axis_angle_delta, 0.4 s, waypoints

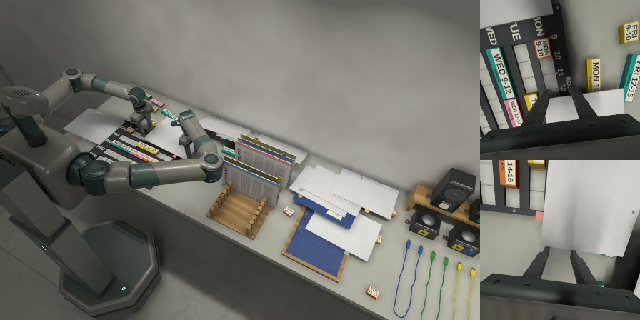R 570 -302 50, 1 -1 -100, 100 -4 1, 54. L 581 19 50, 0 1 -100, 100 -3 0, 54. Base. Camera -316 -1044 1387, 56 29 -77, 48 -88 2

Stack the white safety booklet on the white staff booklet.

right position: -3.1 0.9 2.0; rotation: 0.99 0.13 0.07 1.8
left position: -3.3 -0.8 2.2; rotation: -0.98 0.18 -0.06 1.8
base: 0.0 0.0 0.0
